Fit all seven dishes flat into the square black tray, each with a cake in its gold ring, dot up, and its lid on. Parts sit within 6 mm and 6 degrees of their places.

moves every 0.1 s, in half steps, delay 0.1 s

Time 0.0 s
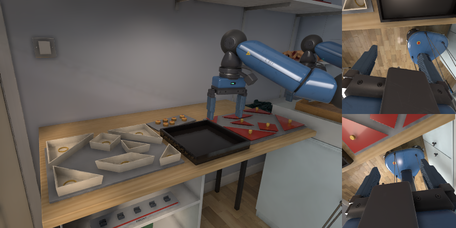C520 R640568477500600500596500528094e697528424 L545568415500600500596500528094e610534377

hold
B501503500
B503510500
B507520500
B510530500
B513539500
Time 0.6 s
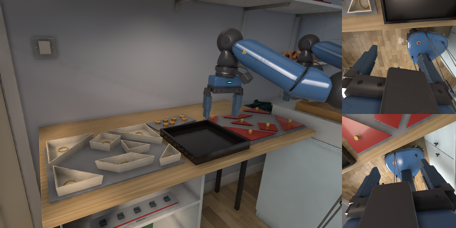C520 R637567477499600500596501528094e693528424 L541567416499600500596501528094e605534377

B515547500
L493504500 B518553500
B519557500
B520560500
B521563499
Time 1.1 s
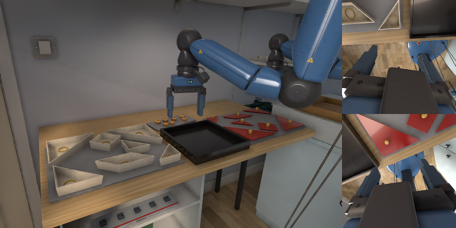C520 R604568478500600500596500528094e665528426 L509568417500600500596500528094e578534378

B521563499
B520561500
B519558500
B518554500
B516547500
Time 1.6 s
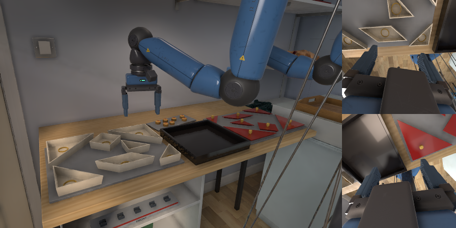C520 R568568480500600500596500527094e629528427 L473568419500600500596500527094e542534379

B513540500
B510531500
B507522500
B504512500
hold
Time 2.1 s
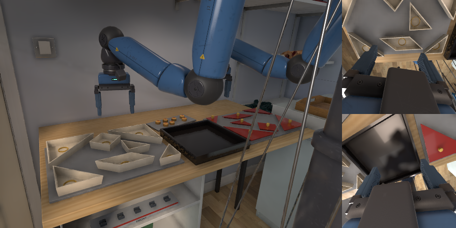C520 R550568481500600500596500528094e608528428 L455568419500600500596500527094e521534380

hold
hold
R503506499e500508500 L503506499e500508500
R497520501e500520500 L497522501e500520500
R496534499e500534500 L496536499e500534500
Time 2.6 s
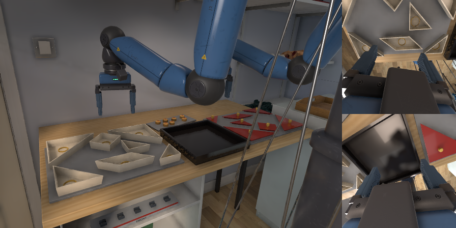C520 R551569481500600500596500527094e607528428 L455569419500600500596500527094e520534380

R497546501e500540500 L497546501e500540500
R500552500e501542498 L500550500e501542498
R503544499e500540500 L503544499e501540498
R503540499e500540500 L503540499e501540498
R500538500e500540500 L500538500e500540500
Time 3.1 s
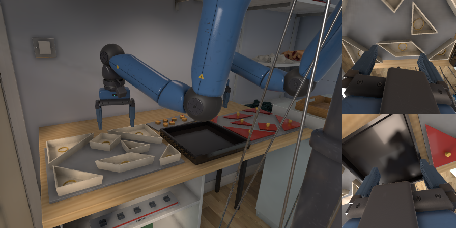C520 R550581481500600500596500527094e607539428 L454582419500600500596500527094e520545380

R498540499e500540500 L498540499e500540500
R498538499e500540500 L498538499e500540500
R500538500e500540500 L500538500e500540500
R502536501e499540502 L502536501e499540502
R502528501e499540502 L502528501e496540502
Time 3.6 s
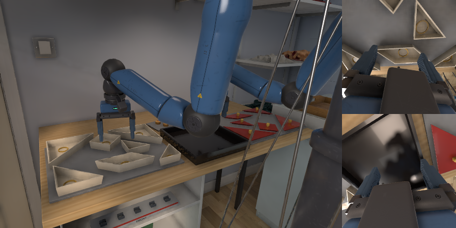C520 R550592481500600500596500528094e607550428 L454592419500600500596500527094e520556380

R500514500e499528502 L500514500e496528502
hold
hold
R501502498
hold
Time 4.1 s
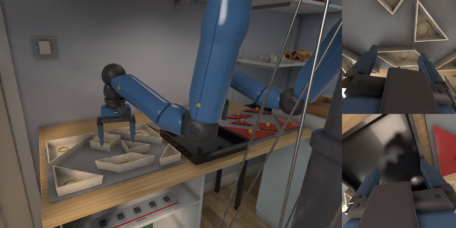C520 R550595481500600500596500527094e607556428 L454595419500600500596500527094e519562380

hold
R508506506 L492508502500502500500
R518516513 L477518506500506500460
R538524529 L450522512500514500460
R563524546 L420522520500522500460
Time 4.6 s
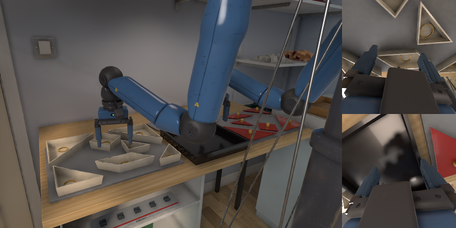C520 R553598483500600500596500528094e608556428 L451598420500600500597500524094e518561381

R583518563 L398516527500528500464
R595508571 L385508529500530500500
R601500572 L376502531500532500500
R602496574 L375500530501534503500
R596490569 L383502528501532503500
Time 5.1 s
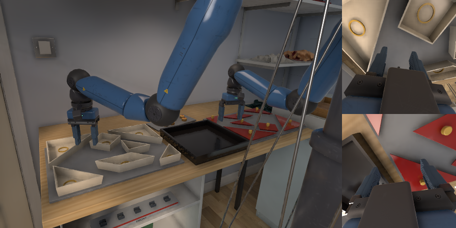C520 R577601501499600500596501528094e616557432 L421601428501600500600499496052e494554392

R588484563 L392508525502530501500
R568480550 L415508521502524501500
R544484531 L444506514501514503500
R523488516 L471504507501508503500
R508494506
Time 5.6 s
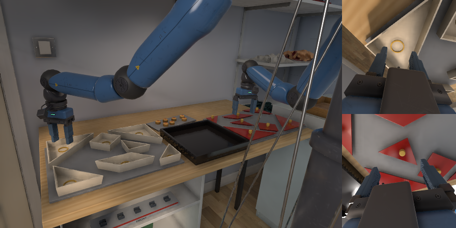C520 R596597514500600500596500528094e620555439 L398604433501600500597499475052e471538401

hold
hold
R500500500
hold
hold
L497500501
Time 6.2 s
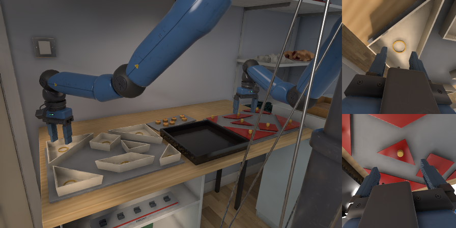C520 R596597514500600500596500528094e620554440 L398604433500600500597500474052e470537401

R498500499
hold
hold
hold
L502502501
L502506501
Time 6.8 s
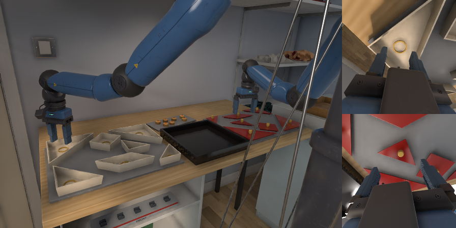C520 R596597514500600500596500527094e620554440 L397604434500600500597500474052e470536401

L502510501
L501510503
L499510502
L500510500
L500510500
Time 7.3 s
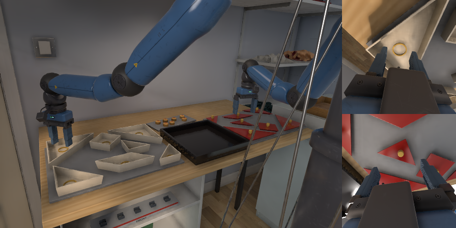C520 R596597514500600500596500527094e620554440 L397607434500600500597500474052e469536402

L500510500
L501510498
L501510498
L500510500
L500510500
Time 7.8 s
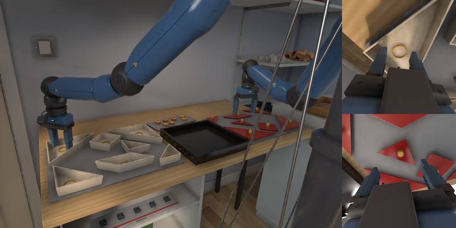C520 R596597514500600500596500527094e620554440 L397610434500600500597500474052e469535402

L500510500
L500510500
L500510500
L500510500
L500510500
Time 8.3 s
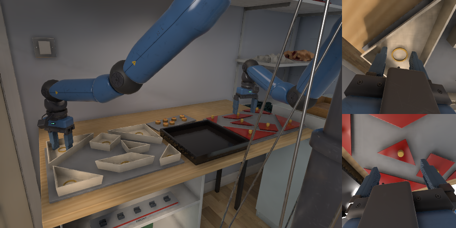C520 R596597514500600500596500527094e620554440 L397612434500600500597500474052e468534402

L500500500
hold
hold
hold
hold
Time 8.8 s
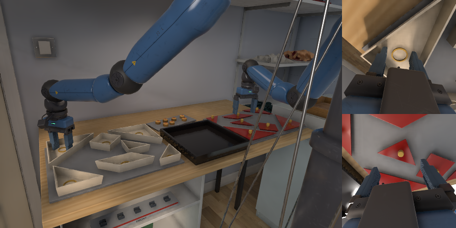C520 R596597514500600500596500527094e620554440 L397612434500600500597500474052e468534402

hold
L498500499500500500472
hold
hold
L500498500
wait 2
L500500500
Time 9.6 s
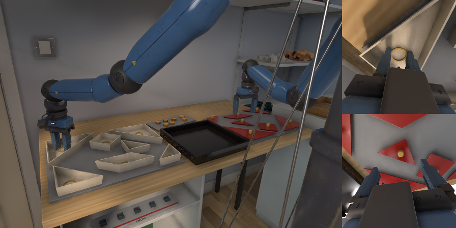C520 R596597514500600500596500527094e620554440 L397612434500600500597500474035e468534402

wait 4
L501500498
hold
hold
L503486499
L503472499
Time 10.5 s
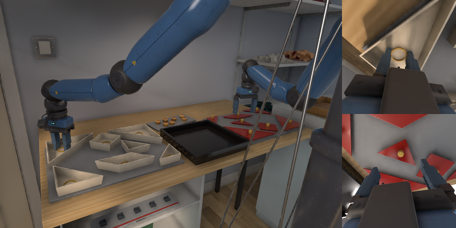C520 R596597514500600500596500527094e620554440 L397612434500600500597500474035e468534402

L500458500
L503450499
L514456500
L530466502500504500500
L559478507500510500500
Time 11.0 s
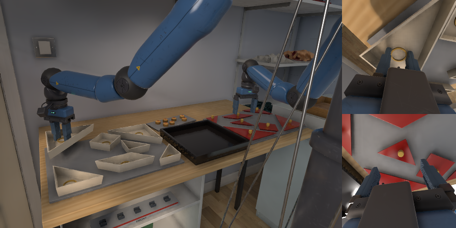C520 R596597514500600500596500527094e620554440 L400601434500600500597500474035e472538401

L585486511498514499500
L607494511498516499500
L618496512499516497500
L623500512501518498500
L623500512501520498500
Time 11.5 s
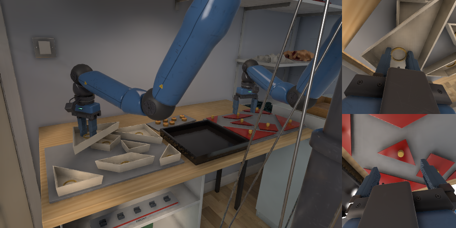C520 R596597514500600500596500527094e620554440 L426598437500600500592500461035e491552397

L623502512499520497500
L623502512498518499500
L623500512498518499500
L623500512501518498500
L623500512501520498500
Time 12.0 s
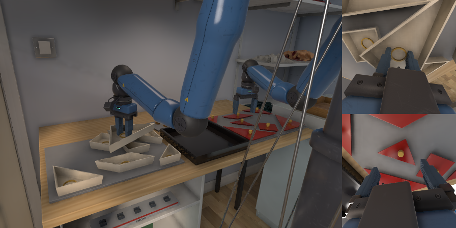C520 R596597514500600500596500527094e620554440 L459598440499600500584500445035e514560388

L623500512499520497500
L625500514499518497500
L623502515501518498500
L622502514501520498500
L623500512499520497500
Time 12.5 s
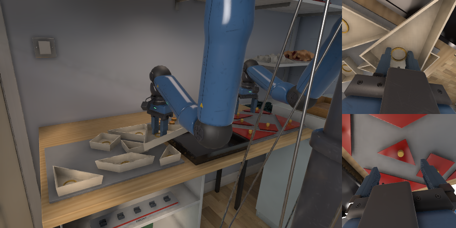C520 R596597514500600500596500527094e620554440 L493598444499600500572500431035e527562376

L625500514499518497500
L625500514501518498500
L622502514501518498500
L620506513499518497500
L613512513499518497500
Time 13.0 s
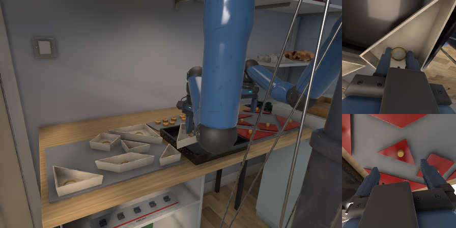C520 R596597514500600500596500527094e620554440 L527599447499600500559500419035e528562370

L600516511499516497500
L570516507499510497500
L543512505501506498500
L520508502
L506502502
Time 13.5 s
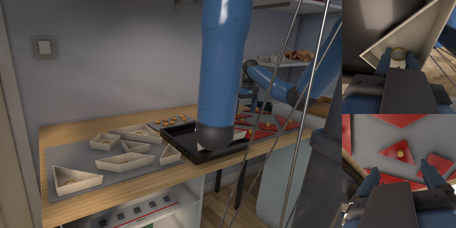C520 R596597514500600500596500527094e620554440 L546602449500600500550500414035e527562373

hold
hold
L503500499
L505502496500502500500
L504510498
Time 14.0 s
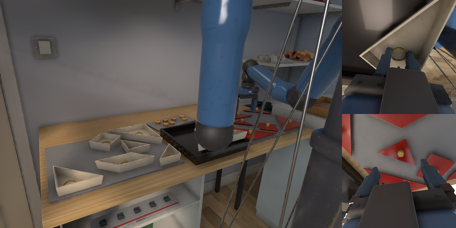C520 R596597514500600500596500527094e620554440 L547603449500600500550500414035e527562373

L501518498
L499526497
L500530500
L500526500
L500518500
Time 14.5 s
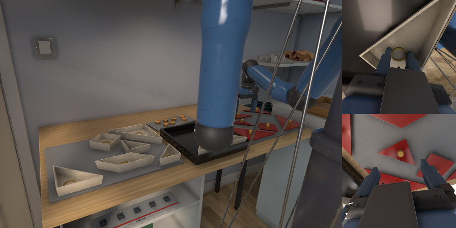C520 R596597514500600500596500527094e620554440 L547609449500600500550500413035e527562372

L500510500
L500506500500500500510
L500502500500500500508
hold
hold
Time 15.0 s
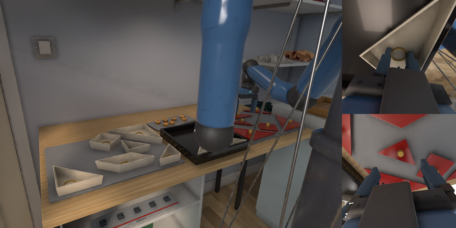C520 R596597514500600500596500527094e620554440 L547612449500600500550500413035e527562372

hold
hold
L501500498
hold
hold
hold
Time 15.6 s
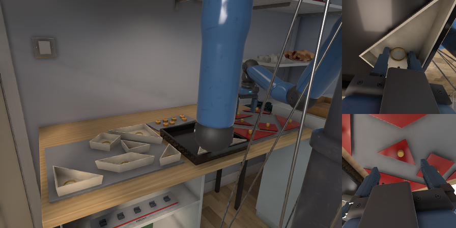C520 R596597514500600500596500527094e620554440 L547612449500600500549500413043e527562372

L500488500
L500476500
L500464500
L498458499500498500500
L488466496500494500500
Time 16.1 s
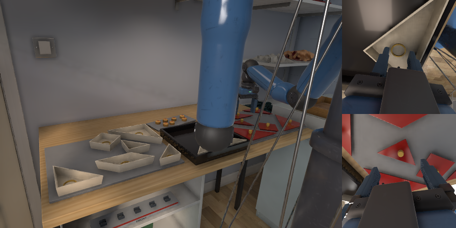C520 R596597514500600500596500527094e620554440 L547607448500600500550500413043e527562372

L474480489498486499506
L448490476497472501500
L426494466499460502500
L409496456500450500500
L397498452500444500500
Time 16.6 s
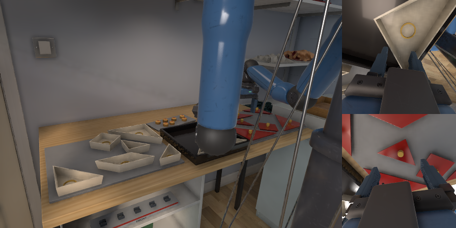C520 R596597514500600500596500527094e620554440 L536602444501600499566499425049e527562367

L391500451501442503500
L389500450499440504500
L391500451499440502500
L391500451499442502500
L391502451498442503500
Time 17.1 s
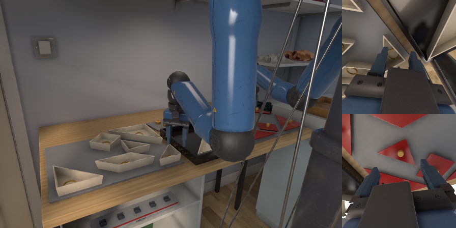C520 R596597514500600500596500527094e620554440 L504601429502600500597498476049e535560358

L391502451498440503500
L389502450499440502500
L391502451499442502500
L400506458498448503500
L414512462498454503500
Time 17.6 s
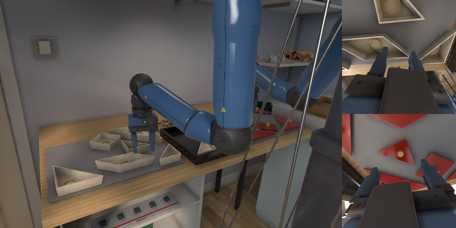C520 R596597514500600500596500527094e620554440 L475602416502600500595498531049e537561368

L439512472498468503500
L463508484499480502500
L483504493
hold
hold
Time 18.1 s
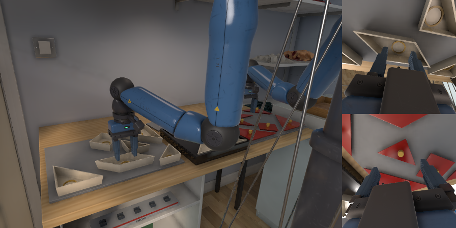C520 R596597514500600500596500527094e620554440 L463604411501600500586499551049e531562374

hold
L497508501501500503500
L496518499
L498526499
L498528499
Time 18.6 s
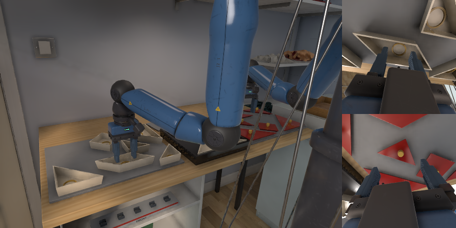C520 R596597514500600500596500527094e620554440 L462607411500600500586501551049e532562373

L500524500
L500518500500500500475
L501510498
L500504500
hold
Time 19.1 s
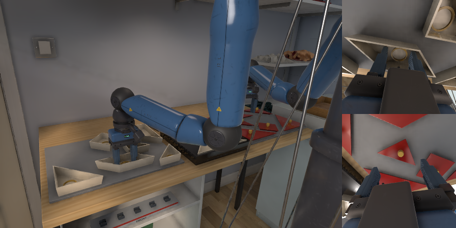C520 R596597514500600500596500527094e620554440 L462612411500600500586500551049e532562373

L500500500
hold
hold
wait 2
L500486500
L500472500
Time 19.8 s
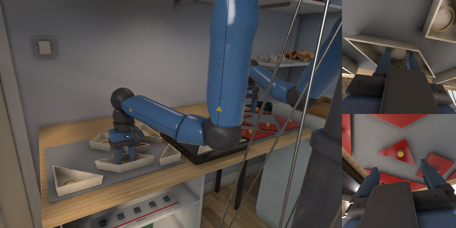C520 R596597514500600500596500527094e620554440 L462612411500600500586500551036e532562373

L500460500
L502452501
L509456508
L517466521
L531478543
